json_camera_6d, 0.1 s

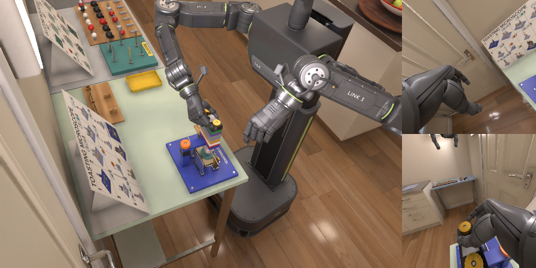R 46 -40 1085, 71 53 46, -15 75 -64, 26, tips 12 12 104, 13 64 106, 5 37 61, -9 34 53, -19 33 47. L 141 7 828, -6 64 76, 84 -38 39, 33, tips 13 -8 105, 12 -70 105, 5 -37 62, -9 -34 56, -18 -32 50. Base. Camera 1046, 6 -64 -76
{"right": {"position": [0.046, -0.040, 1.085], "rotation": [0.689, -0.388, -0.613, -0.150, 0.751, -0.643], "gripper": 0.026, "thumb": [0.012, 0.012, 0.104], "index": [0.013, 0.064, 0.106], "middle": [0.005, 0.037, 0.061], "ring": [-0.009, 0.034, 0.053], "little": [-0.019, 0.033, 0.047]}, "left": {"position": [0.141, 0.007, 0.828], "rotation": [-0.544, -0.665, 0.512, 0.837, -0.383, 0.391], "gripper": 0.033, "thumb": [0.013, -0.008, 0.105], "index": [0.012, -0.070, 0.105], "middle": [0.005, -0.037, 0.062], "ring": [-0.009, -0.034, 0.056], "little": [-0.018, -0.032, 0.050]}, "base": [0.000, 0.000, 0.000]}

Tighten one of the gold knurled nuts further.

{"right": {"position": [0.038, -0.072, 1.068], "rotation": [0.688, -0.388, -0.613, -0.150, 0.750, -0.644], "gripper": 0.023, "thumb": [0.012, 0.014, 0.105], "index": [0.012, 0.064, 0.106], "middle": [0.005, 0.036, 0.062], "ring": [-0.009, 0.034, 0.054], "little": [-0.018, 0.033, 0.047]}, "left": {"position": [0.141, 0.007, 0.828], "rotation": [-0.544, -0.664, 0.512, 0.837, -0.383, 0.391], "gripper": 0.033, "thumb": [0.013, -0.008, 0.104], "index": [0.012, -0.070, 0.105], "middle": [0.005, -0.037, 0.062], "ring": [-0.009, -0.034, 0.056], "little": [-0.017, -0.032, 0.049]}, "base": [0.000, 0.000, 0.000]}
